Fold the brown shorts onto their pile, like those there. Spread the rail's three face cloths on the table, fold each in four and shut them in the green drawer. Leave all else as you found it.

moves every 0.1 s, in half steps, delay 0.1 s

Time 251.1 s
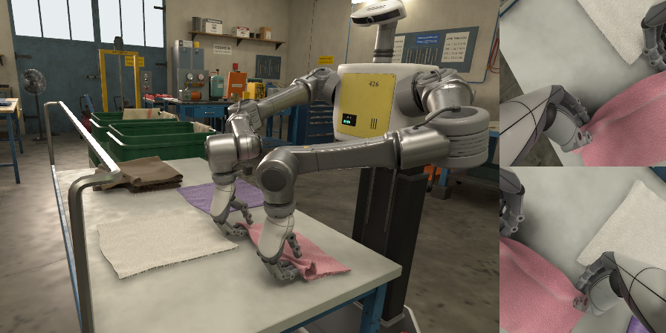C516 R503602458560570540442572461019t516533634i525568635m507568635r489569631e499535537 L530601417560570539558429539022t515469634i525431635m507430635r489430631e602524404

R496494500 L494494499i500496500
R487492495 L488492493
R482490490 L482490490
R481488490 L481488490
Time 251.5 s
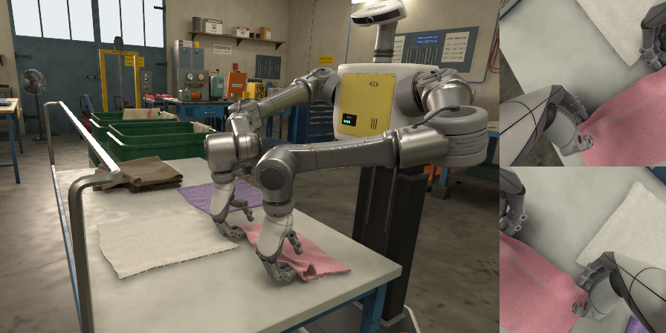C516 R501600457560569540442572461032t515527634i525575635m507575635r489575631e499534535 L529600415560570539558429539031t515473634i525426635m507425635r489425631e600524405

R482486490 L481484490500500500500
R482480490 L482480490e469486511
R484476491 L483476493e476486510
R488472493 L483470493
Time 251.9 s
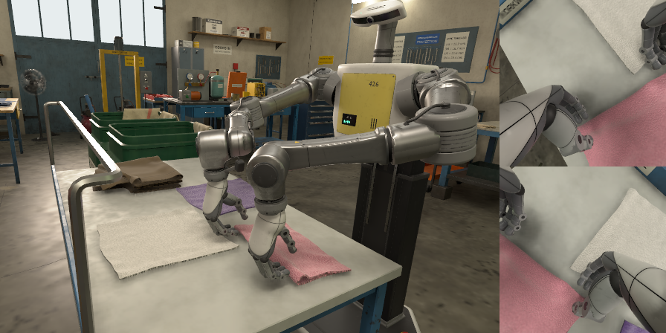C516 R497597454560569540442572461032t515527634i525575635m507575635r489575631e501531531 L524597413560570539558428539032t515473634i525426635m507425635r489425631e596521406

R488470496 L488470493
R490468497 L491468495
R492468498 L495468497
R496470500e504476484 L495470497
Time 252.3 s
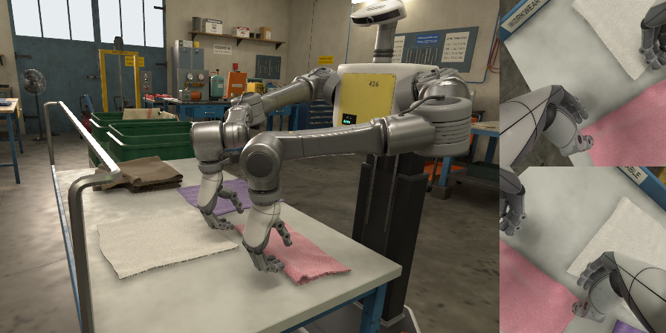C516 R494592453560569540442572461032t515527634i525575635m507575635r489575631e502527529 L522592411560570539558428539032t515473634i525426635m507425635r489425631e594519407

R499480502 L497480501
hold
hold
hold
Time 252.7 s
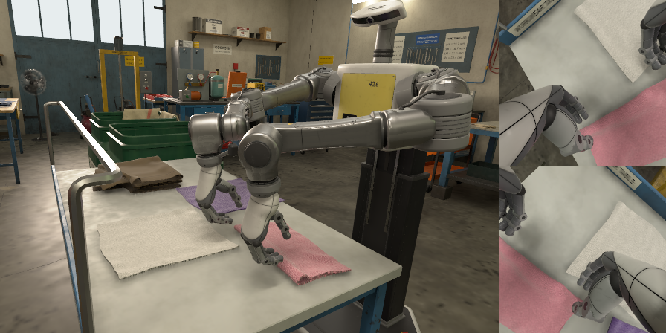C516 R493589452560569540442572461032t515527634i525575635m507575635r489575631e501525529 L521589411560570539558428539032t515473634i525426635m507425635r489425631e594518407

hold
hold
R502496505 L501496503
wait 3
R511496508497500505500t500499500i500501500m500501500r500501500 L504496505498500504500t500501500i500499500m500499500r500499500
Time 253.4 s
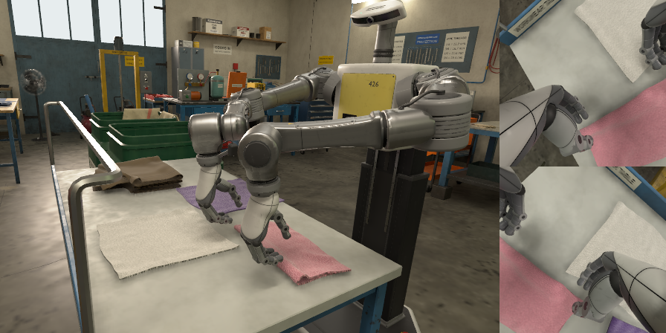C516 R493588453560569540442572461032t515527634i525575635m507575635r489575631e501524529 L521588411560570539558428539032t515473634i525426635m507425635r489425631e594518407

R520492513495500509500 L508494507497500505500
R527490521492502511500r500501500 L509492509496500507500r500499500
R531490522492502511500 L509492509493500508500
R535492524491500513500 L510492507493500508500
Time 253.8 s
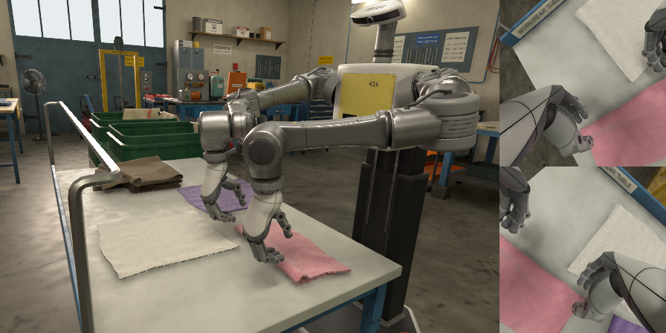C516 R497588455555575536437566459033t515526634i525576635m507576635r489576631e495526538 L522588411557573538561432541033t515474634i525425635m507424635r489424631e598517405

R538492523491500513500 L511492508495500509500
R540494526490500515500 L513490509494500511500
R542496527490500515500 L514490512494500511500
R546500529490500515500 L512490511494500511500
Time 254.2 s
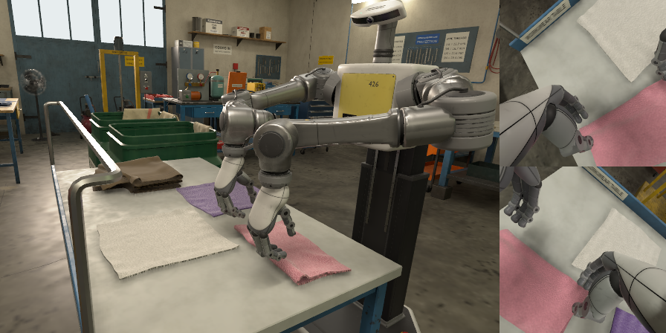C516 R505587459546583530430555454033t515526634i525576635m507576635r489576631e490528547 L524587413552579534565438544033t515474634i525425635m507424635r489424631e604516402

R547504530489502517500 L514490512493500510500
R546506529490502518500 L514488512493500510500
R547510528490500518500e496510516 L516488513494500511500
R545512527489500517500 L516490513494500511500
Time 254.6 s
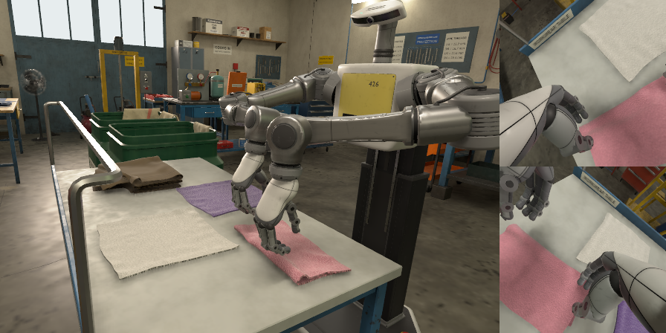C516 R513588464537590524424544452033t514526634i525576635m507576635r489576631e489530551 L526585414547583530569445546033t515474634i525425635m507424635r489424631e609515400

R543516526489500517500 L517490511493500512500
R539518525488500518500 L514490512492500511500
R535520524488500518500 L514488512492500511500e519492494
R532522520489500517500 L514490512494500511500
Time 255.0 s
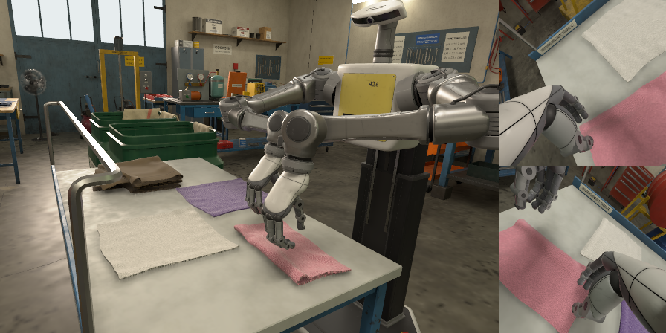C516 R521591468524596516419529448033t514526634i525576635m507576635r489576631e489534554 L529583416539588526574453549033t515474634i525425635m507424635r489424631e616514398

R531524519489500517500 L515490510494500511500
R525524516490502518500 L514492512494500511500
R520522513490502518500 L512490511494500511500
R517522511490500515500 L512490511495500509500
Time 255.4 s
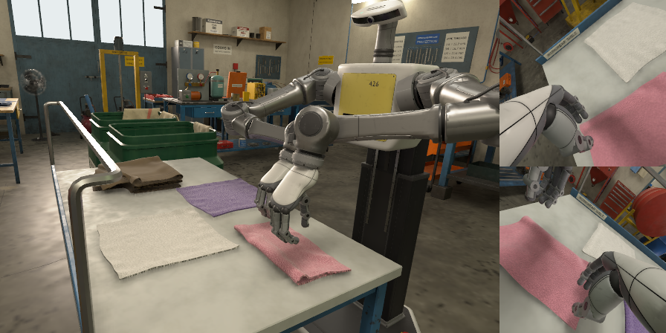C516 R527597472510599507416512447033t514526634i525576635m507576635r489576631e492541554 L531582418531593521577463551033t515474634i525425635m507424635r489424631e622513397

R512522511490500515500 L510492510493500508500
R509520509491500516500 L510492510493500508500
R508518507492500514500e507512495 L509494509495500509500
R504514505492500511500e506506494 L508494507496500507500
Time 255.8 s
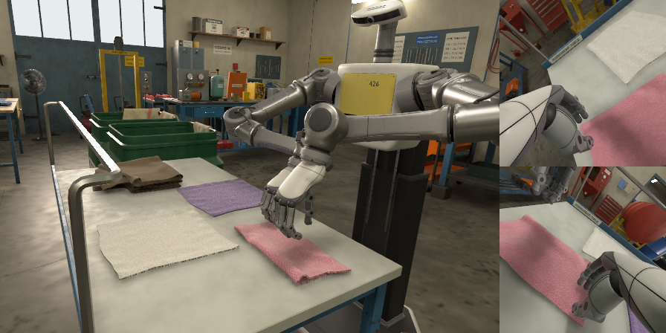C516 R529601473499600500415499447033t514526634i525576635m507576635r489576631e494545554 L533580419525595516580470553033t515474634i525425635m507424635r489424631e626513396

R504512505493500510500 L508494507497500505500
R503506504496500507500 L505496507498500504500
hold
hold
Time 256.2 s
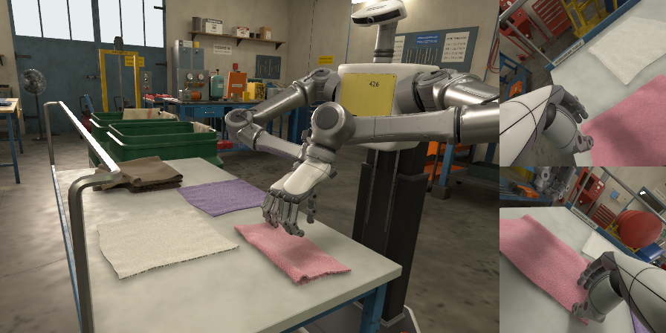C516 R529604473492600496416491447033t514526634i525576635m507576635r489576631e494546553 L534580420522597515581474553033t515474634i525425635m507424635r489424631e628513396

hold
hold
hold
R499498502
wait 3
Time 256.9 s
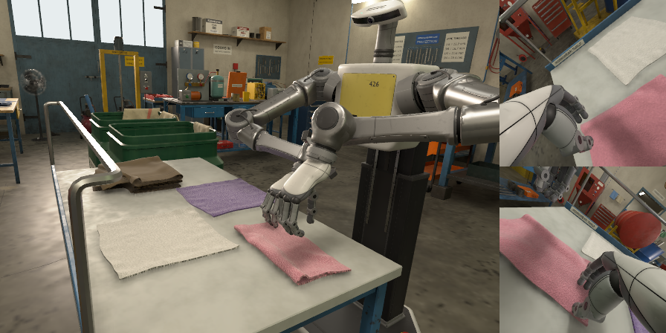C516 R529604473493600496416491447033t514526634i525576635m507576635r489576631e494546553 L534580420522596515581474553033t515474634i525425635m507424635r489424631e628513396

R501500503
R501502503
hold
R499500502
R499502502
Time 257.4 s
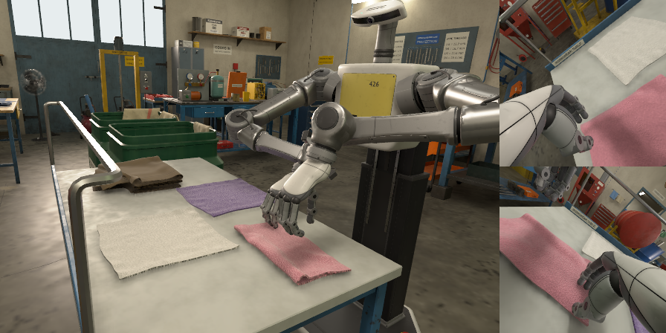C516 R529604473493600496416491447033t514526634i525576635m507576635r489576631e494546553 L534580420522596515581474553033t515474634i525425635m507424635r489424631e628513396

hold
hold
R502500501
R502502501
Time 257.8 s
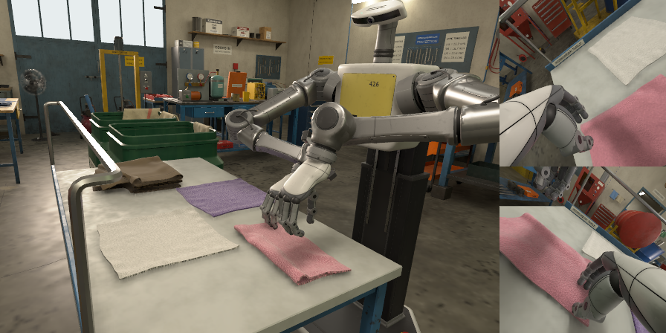C516 R529605473493600496416491447033t514526634i525576635m507576635r489576631e495546553 L534580420522596515581474553033t515474634i525425635m507424635r489424631e628513396

R501504503
Rt500502500r500497500
R497502501t501508498i500496499m500498499r500494500
Rt502518496i499491498m500495499
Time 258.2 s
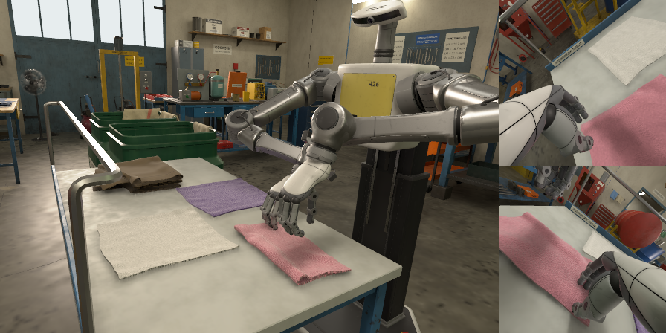C516 R529605472492600496416491447031t515528634i525575635m507575635r489573631e495547554 L534580420522596515581474553033t515474634i525425635m507424635r489424631e628513396

R496500500t503528491i499485496m500492498
R496500500t503531487i498482494m500490497
R496502500t502524489i499485495m500491497r500497500
R497502501t501519491i499487496m499492498r500497500
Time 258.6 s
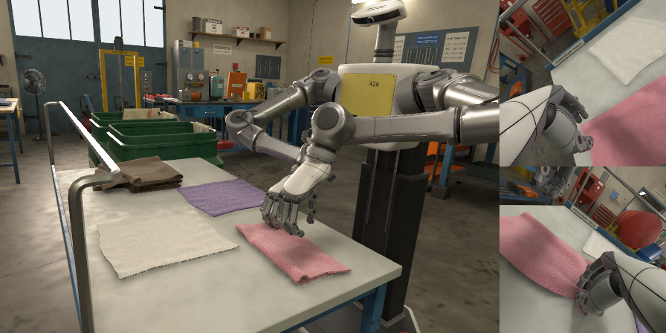C516 R528606472492600496416491447003t519548629i524565633m507568633r489570631e495547554 L534580420522596515581474553033t515474634i525425635m507424635r489424631e628513396

R497502501t501519491i499486496m499492498r500496500
R496500500t501520490i498485495m499491498r500497500
R496502500t502521489i498484494m500491497r500496500
R496502500t502522489i498484494m500491497
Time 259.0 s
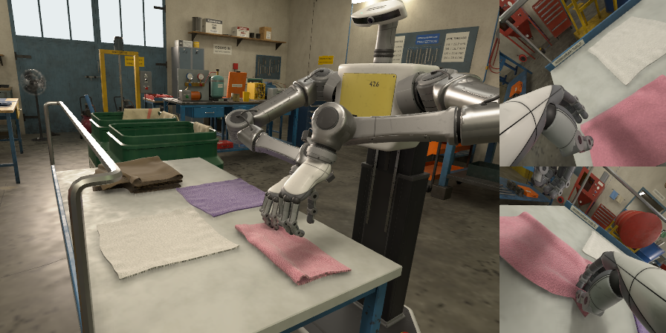C516 R527606472492600496416491447002t518547630i525564634m506566634r489566631e495546554 L534580420522596515581474553033t515474634i525425635m507424635r489424631e628513396

R496502500t502523489i498483494m500491497
R496504500t502523489r500498500
R496504500t502524488
Rt502525488i497482493m500490497r500498500
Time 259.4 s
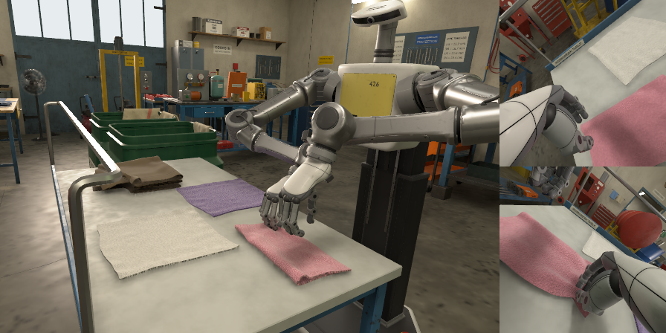C516 R526606471492600496416491447001t518547630i525564634m506565634r489563631e494546554 L534580420522596515581474553033t515474634i525425635m507424635r489424631e628513396

R498502504t502525488
Rt502525487m500490496r500498500
Rt503526486i498480492m499489495
R501504503t503526486
Rt503526487r500499500
Rt503526487
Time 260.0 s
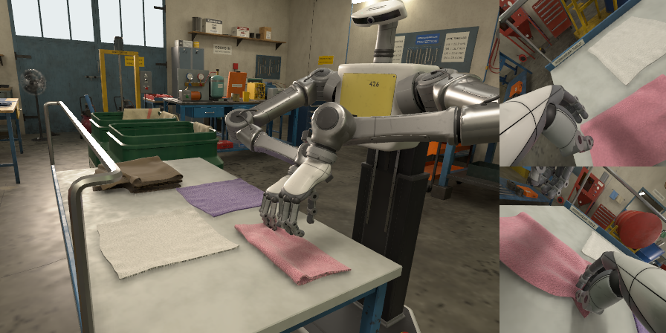C516 R526606471492600496416491447001t518548631i525564635m506565635r489560631e494546554 L534580420522596515581474553033t515474634i525425635m507424635r489424631e628513396

Rt503526487
Rt503526486r500499500
R499496502t503526486i497479492
R497490501502500496500t503526486
R497484501504500493500t503526486
R496476500504500493500t503527485m500488495r500499500
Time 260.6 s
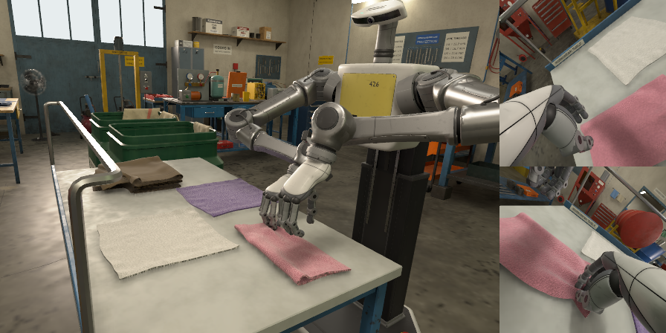C516 R525604471495600497415494447000t518548631i527563635m506565635r489559631e494545554 L534580420522596515581474553033t515474634i525425635m507424635r489424631e628513396

R494470499503500495500t503527485
R490466497503500495500t503527485
R488466496503500495500t503527485
R485464494503500495500t503528485e487470500
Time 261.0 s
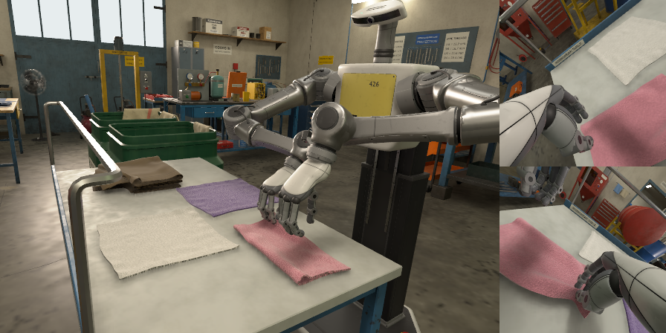C516 R524598470499600499415499447000t518548631i527563635m506564635r489559631e492541554 L534580420522596515581474553033t515474634i525425635m507424635r489424631e628513396

R481464492503500495500t503528485e488466498
R477460488504500493500t503528485m500488495r500499500
R472460485504500493500t503528485i495479491
R468462483503500495500t503528485
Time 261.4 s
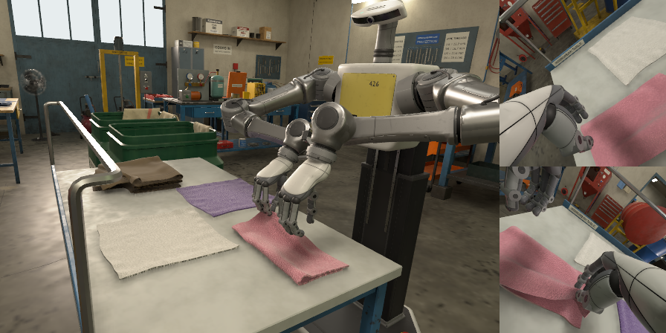C516 R520591467503600502415503447000t518548631i527563635m506564635r489558632e490536554 L534580420522596515581474553033t515474634i525425635m507424635r489424631e628513396

R465468481503500495500t503528485
R465476481503500495500t503528485
R465484481502500496500t503528486
R465490481499500497500t503528486
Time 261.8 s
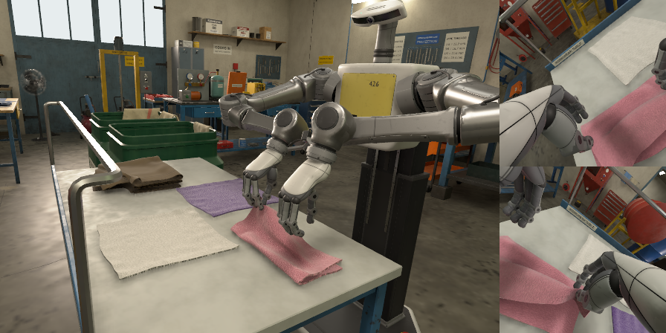C516 R512585463507600505415508447000t518548631i529562635m506564635r489558631e488530554 L534580420522596515581474553033t515474634i525425635m507424635r489424631e628513396

R467496482t503528485m500487494r500499500e497488496
R469500486500500500500t503528484
R471502486t503528484
R474502486t503528484
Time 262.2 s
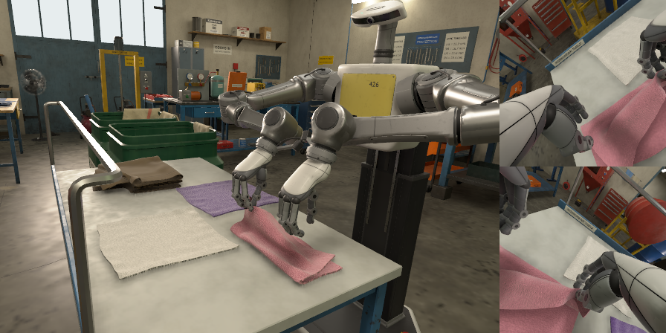C516 R505586459508600505415509447000t518549632i530562635m506564636r489557631e488528553 L534580420522596515581474553033t515474634i525425635m507424635r489424631e628513396

R477502488t503528485
R482502490t503528485
R488500493t503528485
Rt503528484
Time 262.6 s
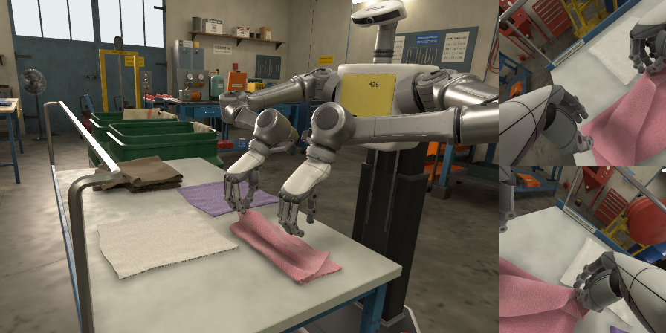C516 R501586456508600505415509447000t518549632i530562635m506564636r489557631e488528552 L534580420522596515581474553033t515474634i525425635m507424635r489424631e628513396

Rt503528484
Rt503528484
Rt503528484
Rt503528485
Rt503528485
Rt503528485 L506500506497500501500t500499500i500499500r500502500
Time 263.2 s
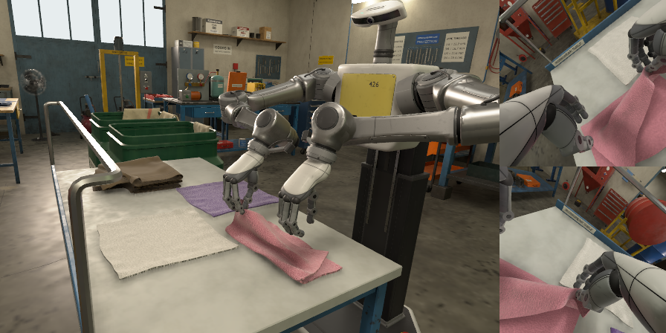C516 R501586456508600505415509447000t518549632i530562635m506564636r489557631e488528552 L534580420522596515581474553033t515474634i525425635m507424635r489424631e628513396

Rt503528484 L514502512495500504500t500494499i500502500m500502500
Rt503528484 L523506521495500509500t500498500i500501500r500501500
Rt503528484 L529508527494500511500t500498500m500501500
Rt503528484 L532512529493500510500t500502500i500501500m500501500
